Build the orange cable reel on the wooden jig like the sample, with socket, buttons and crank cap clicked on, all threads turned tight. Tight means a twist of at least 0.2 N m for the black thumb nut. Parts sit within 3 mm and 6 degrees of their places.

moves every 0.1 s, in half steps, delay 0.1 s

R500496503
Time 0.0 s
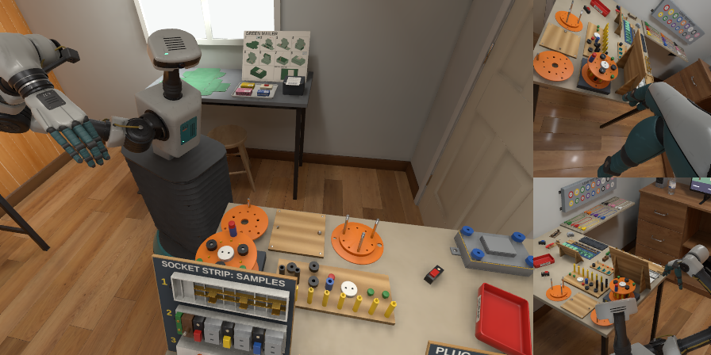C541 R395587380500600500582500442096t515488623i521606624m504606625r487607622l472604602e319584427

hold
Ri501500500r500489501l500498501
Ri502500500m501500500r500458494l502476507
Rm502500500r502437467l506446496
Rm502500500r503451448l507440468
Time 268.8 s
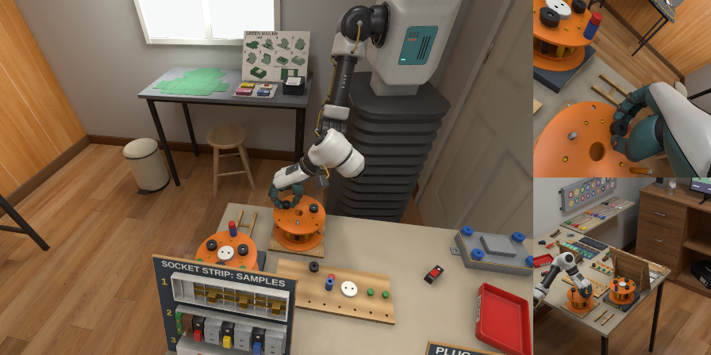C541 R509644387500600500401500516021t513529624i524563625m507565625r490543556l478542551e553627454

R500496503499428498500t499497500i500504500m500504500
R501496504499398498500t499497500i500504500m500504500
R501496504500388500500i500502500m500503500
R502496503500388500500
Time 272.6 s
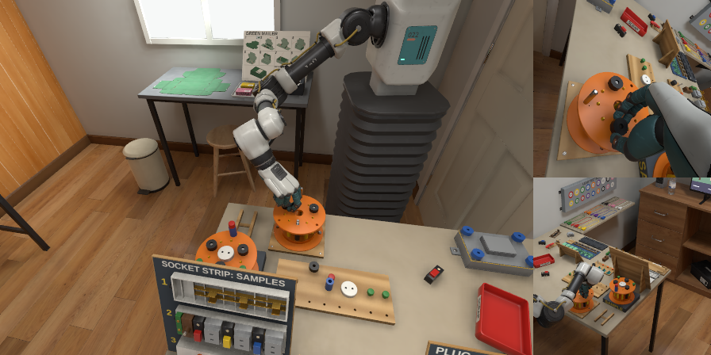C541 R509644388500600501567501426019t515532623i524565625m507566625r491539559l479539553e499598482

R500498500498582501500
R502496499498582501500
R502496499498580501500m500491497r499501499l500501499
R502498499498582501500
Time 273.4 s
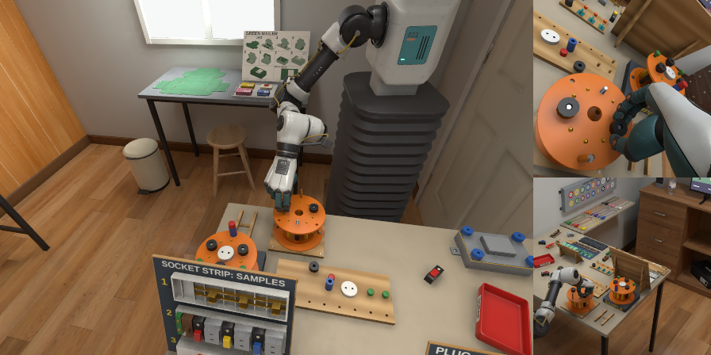C541 R509644387502600500447500415019t515530624i524563625m507564625r490542556l478542551e524623484

R500498500502608503500
R500498500502610503500
R499498498502610503500m500493497
R499498498501610502500
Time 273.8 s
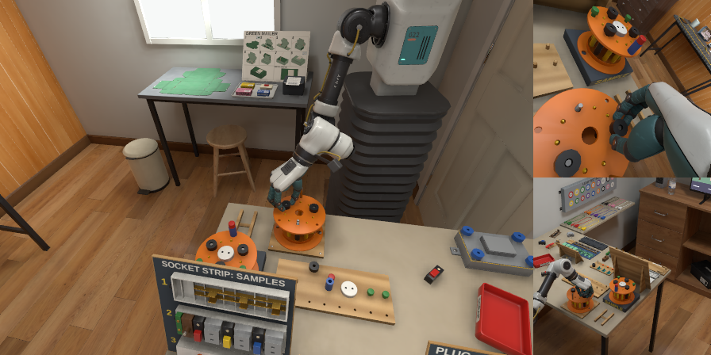C541 R509645387501600500402501480019t515530624i524563625m506564625r490543556l478542551e549630464

R500498500501584502500
R500496500501538502500
hold
hold
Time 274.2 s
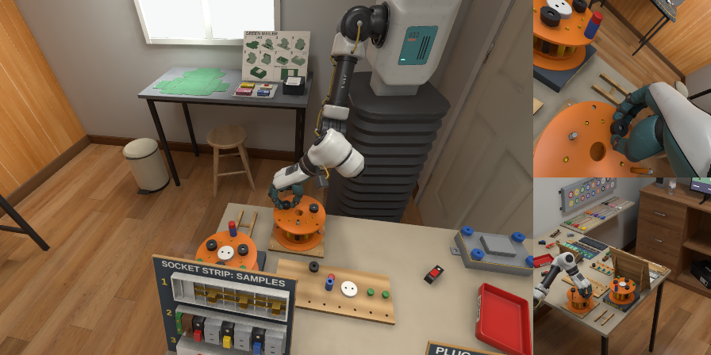C541 R509645387501600500402501518019t513530624i524563625m506564625r490543556l478542551e553627454

R500496503500496500500t503511497i499495499m500495498
R500496503500486500500t501503499i500499499m500498499
R500496503500448500500t500499500i500501500m500501500
R501496502500410500500t499497500i500503500m500504500
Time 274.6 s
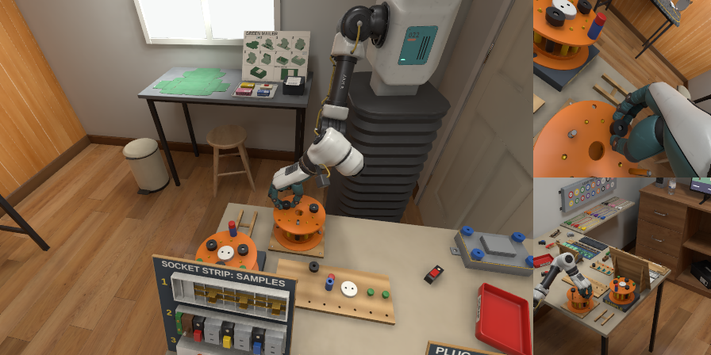C541 R509645387501600500400501500021t514528624i524563625m506565625r490543556l478542551e551629458

R501496502498394501500t499497500i500505500m500505500
R501496504498388501500
R500496503500388500500t499499500
R501496502499388498500
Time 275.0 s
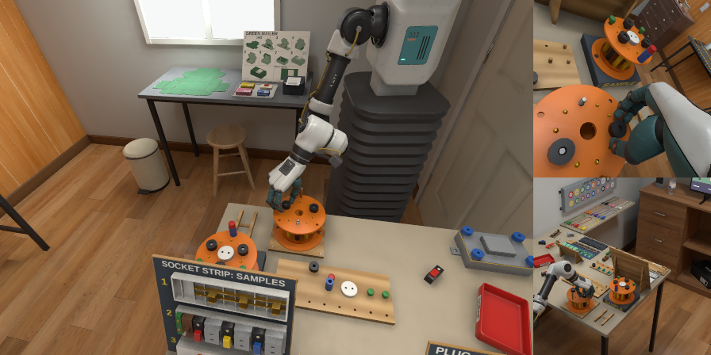C541 R509644387500600501430500429029t513525624i524568625m506570625r490543556l478542551e533627478

R504496502499392498500t501499500i500501500r500500503l500499503
R507496502499398498500i500501500r500499504
R506494501500406497500i499502500r500499503l501497503
R502496499500412497500m500501500r500497504l501499504
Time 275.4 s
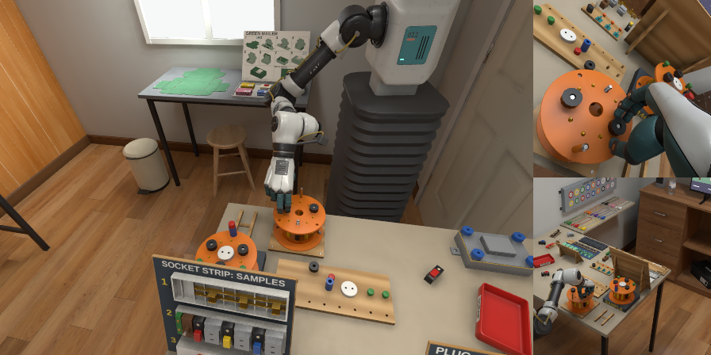C541 R509644388499600501498501400031t514524624i524569625m506570625r490542559l478540554e505606491

R502496499499416498500t501499500r500498504
R500496497499418498500l500500503
R499496498500422497500r500500502l500499502
R499496498500418497500r500500502l500500502
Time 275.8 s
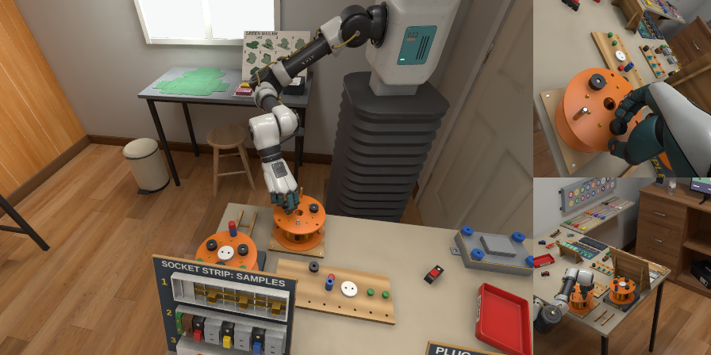C541 R509644388499600501555501416032t515523624i524570625m506571625r490540564l478539558e498597486

R502496499499412498500r500500502
R504496499499404498500
R504496499500396500500r500501501
R504496499500398500500
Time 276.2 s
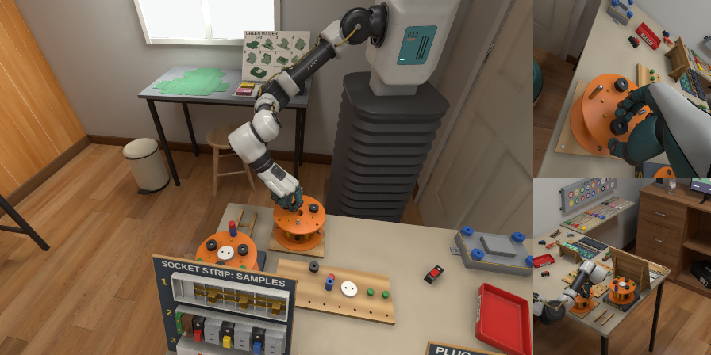C541 R508644388500600500596500471032t515523624i524571625m506571625r490540566l478539559e507604467

R504496499500434500500
R503496500501474502500
hold
hold
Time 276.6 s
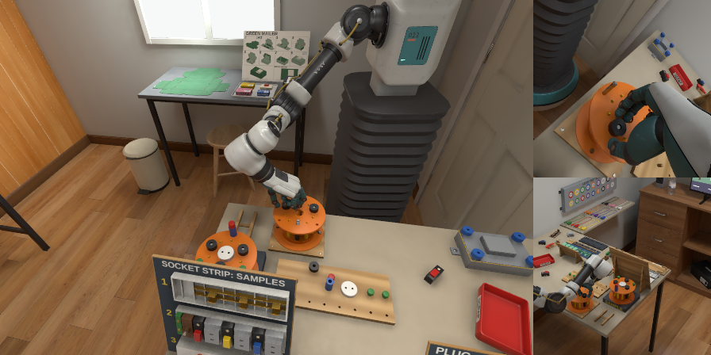C541 R509644387500600500600500501032t515523624i524571625m506571625r490540566l478539559e512606456

hold
hold
Rt500504500i500497500m500496500
R502498503
R501498504i500497500m500496500
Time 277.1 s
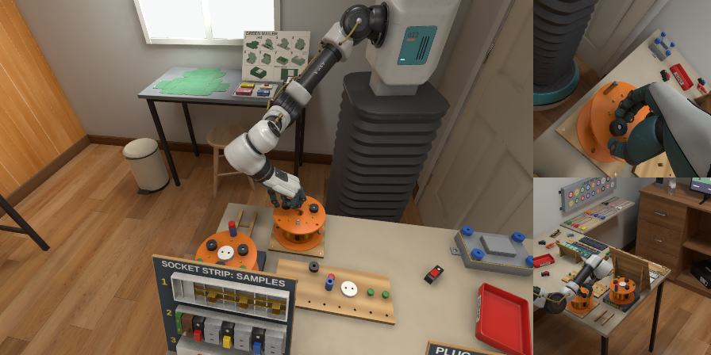C541 R509644387500600500600500500029t515525624i524569625m506568625r490540566l478539559e513606456

Rt500503500i500497500m500496500
Ri500497500m500501500
Rt500503500i500497500
Rt500503500i500501500
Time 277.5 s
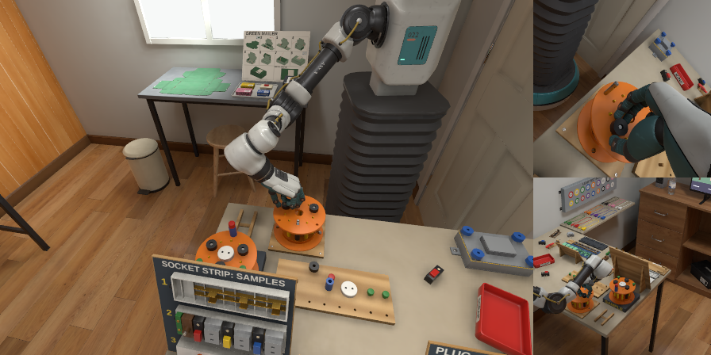C541 R509644387500600500600500500023t515530624i524566625m506568625r490540566l478539559e512606457

Rt500504499i500498499m500496499r500500499
Rt501509497i499495498m500493498r500500497l501500497
Rt501510497i499494499m500493498
R501496502500524500500i499494499m500493498r500500497
R501496502500568500500r500500497l500500498
R500496503498598501500t501511497i499493498m500493498l500500498
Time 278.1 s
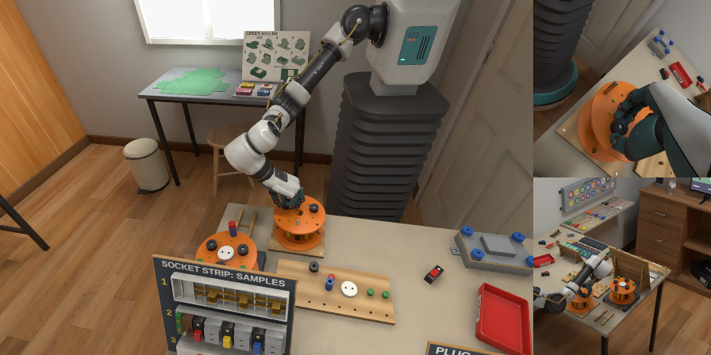C541 R509645387500600501599500487020t515531623i524565625m506566625r490540562l479539556e508605464

R500496503498602501500t501513496i499492498m500492497r500500497l500501498
R501498502500598500500t501514496i499491498m500491497l501501498
R502498499500590500500m500490497r500501497l500501498
R502498499498582501500l500501498
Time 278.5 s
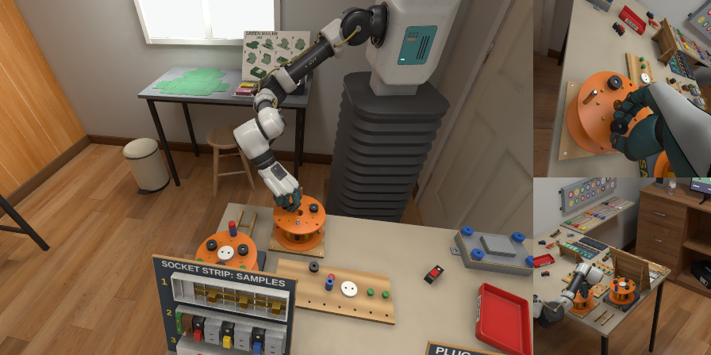C541 R509645388500600501566501425019t515532623i524566625m506566625r491540559l479540553e499598484

R502498499498580501500
R502498499498582501500r499501498l500501499
R502498499498582501500
R502498499498590501500
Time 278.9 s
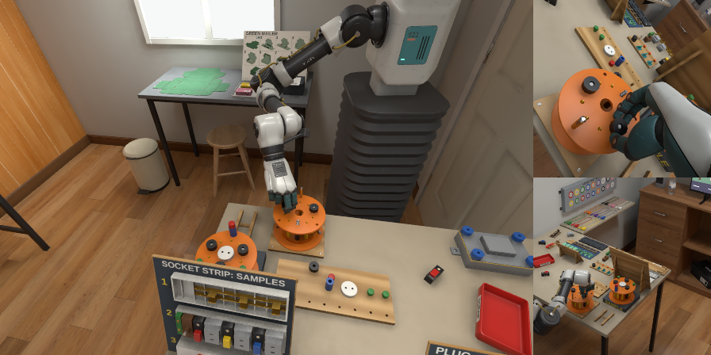C541 R509645388500600501512501401019t516531624i524565625m506565625r490542557l478542552e503603492

R500498497501598502500
R500498497501606502500
R500500497501608502500
R500500497501608502500
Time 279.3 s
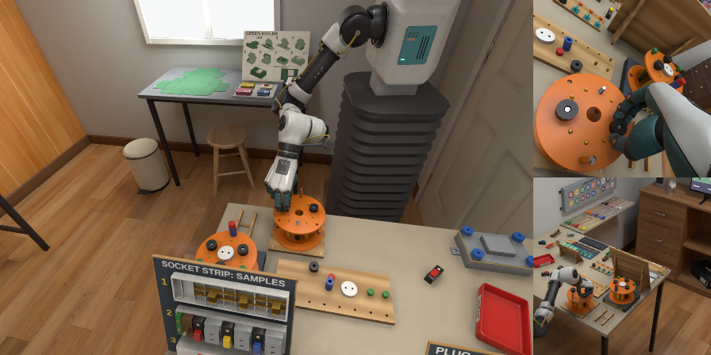C541 R509644387501600499443500418019t516530624i524564625m506564625r490542556l478542551e530626481

R500500497502608503500t500516495i498494498m499494497r500501500
R499498498504610502500
R499498498503612500500
R500498500501586502500
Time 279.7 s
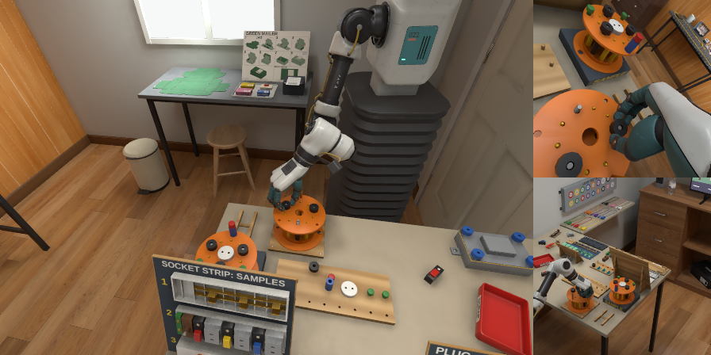C541 R509645387501600499401501484019t515530624i523563625m506564625r490542556l478542551e551629460

R500498500502542503500
hold
Rt505517495
hold
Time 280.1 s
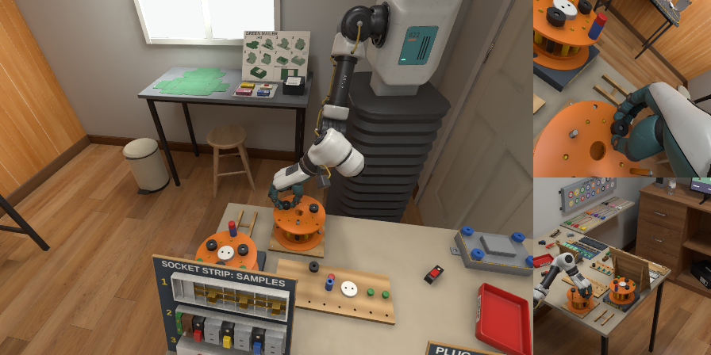C541 R509645387500600500401500513019t513530624i523563625m506565625r490543556l478542551e553628455

R500496503500498500500t502509498i500497499m500496499
R500496503500494500500t499500500i500499500m500500501
R500496503500470500500t499498500i500502500m500502500
R500496503500434500500t499496500i500504500m500504500
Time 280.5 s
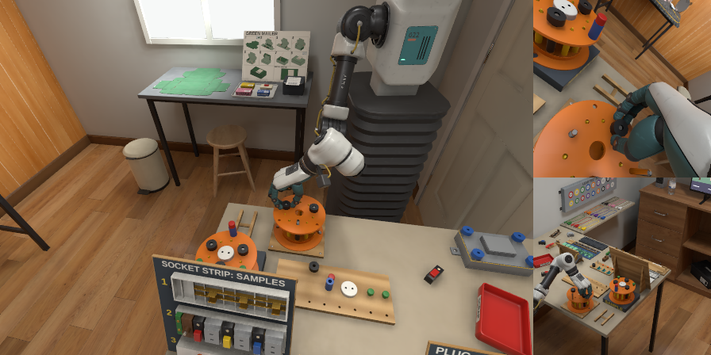C541 R509645387500600500400500509021t513529624i524564625m506566625r490543556l478542551e552629457

R500496503500410500500i500504500
R501496504500402500500i500502500m500502500
R501496502500400500500
R503496500499400498500
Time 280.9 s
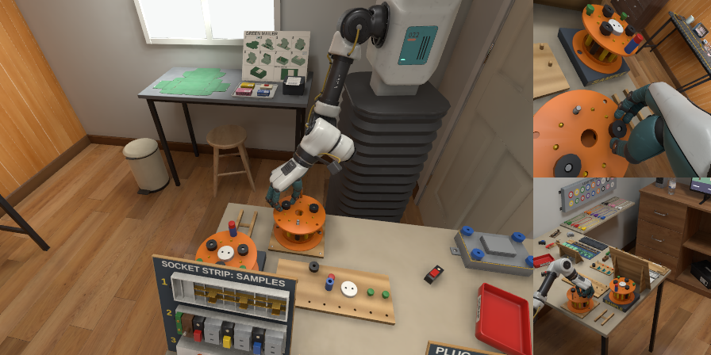C541 R509645387500600501414500448028t512525624i524568625m506569625r490543556l478542551e539629474

R503496500499400498500t501498500i500501500r500499504l500500502
R504496502499400498500t502498500i500502500m500501500l501498505
R506496501499400498500m501501500r500497504l500499503
R504496499499402498500r500499505l500498504
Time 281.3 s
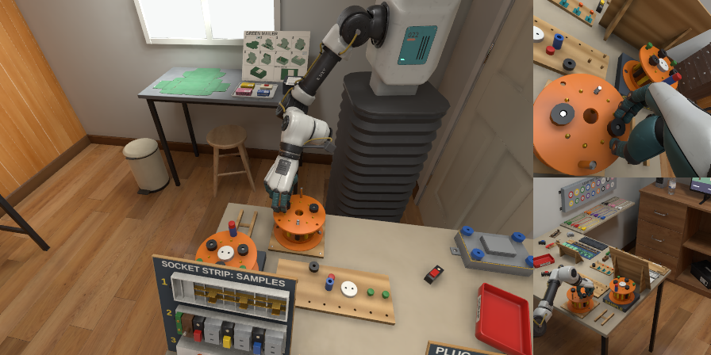C541 R509645388499600501470501405031t514524624i524569625m506570625r490541560l479541555e511612490

R503496500499408498500t501500500r500500505l500499504
R502496499499416498500l501499503
R500496497500418497500r500500502
R500494497500418497500i500501500l500500501
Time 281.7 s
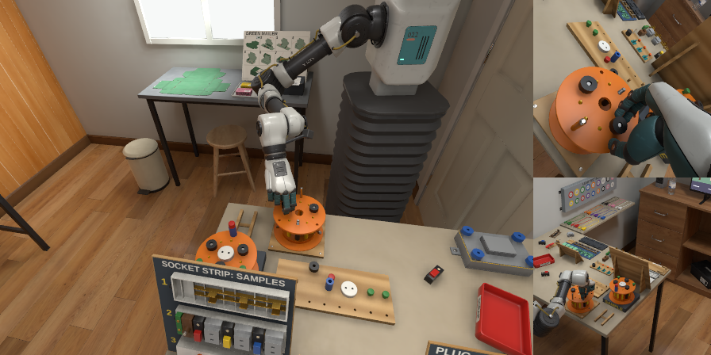C541 R509645388499600501535501406032t515523624i524570625m507570625r490541565l479539559e498597488

R502494499499418498500l500500501
R504494499499436498500
R504496499499466498500
hold
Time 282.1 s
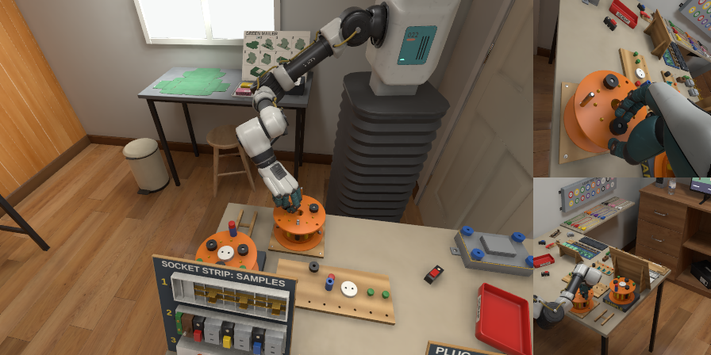C541 R509644387500600500576500435032t515524624i524571625m507570625r490540566l479539560e501600479

hold
hold
R503498500t500511500i500490500m500489500
R504500502
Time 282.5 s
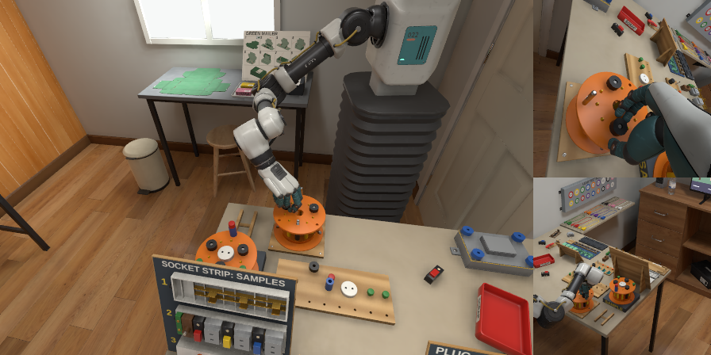C541 R509644388500600500577500436031t515524624i524570625m507569625r490540566l479539560e501600479

R504500502500504500500t500509500i500490500m500496500
R501500504500506500500t501507497i499499499m499497497r500500499l500500499
R499502506501508502500t503522491i498494496m499491494r500500497l500500497
R500502503501508502500t505533484i497487494m499484492l501500497
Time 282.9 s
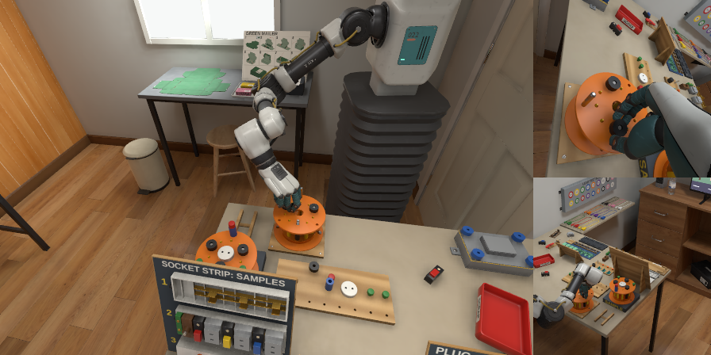C541 R509645388500600500575500434020t514530624i524565625m506565625r490540565l478539559e500599481

R501500502500508500500i498484494m499482492r500500497
R501498502500514500500t505531486i498483494m499481492r500500497l501501498
R501498502501538502500l501501498
R501500502501564502500r500500497l500500498
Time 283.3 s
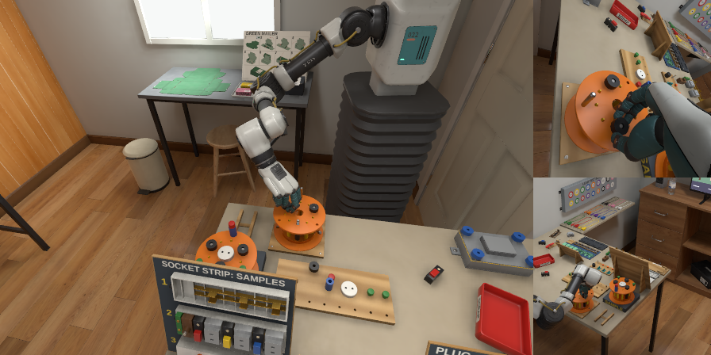C541 R509645388500600500568500427017t514533623i524565624m505565625r490540561l479540556e499598484

R501498502500576500500l500500498
R503498500500578500500r500501497l500500498
R503500500498574501500
R503498500498568501500t507531486r500501498l500501498
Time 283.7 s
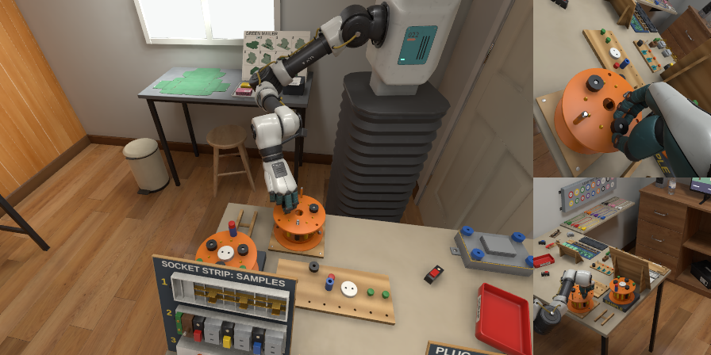C541 R510645388501600501521500402017t512533623i524564624m505565625r490541558l479540553e501600492

R503498500501556502500
R502498499501542502500
R500498500501526502500t511531486m501481492r499501499l500501499
hold
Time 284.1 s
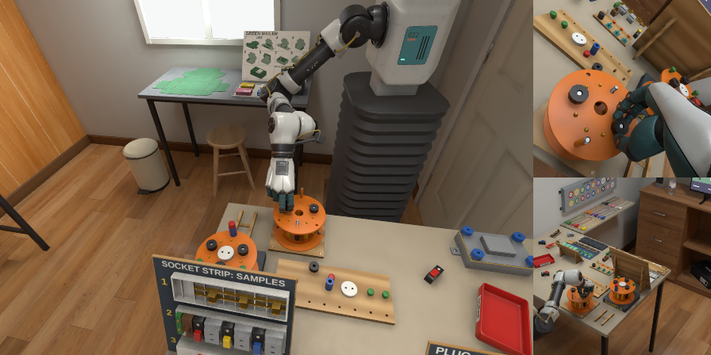C541 R510645388501600500485500401017t509533623i525564624m504565625r490541557l478541551e509610491

hold
R503498500500512500500
R504498499500524500500
R504498499500528500500t513532485i496483494r500501500
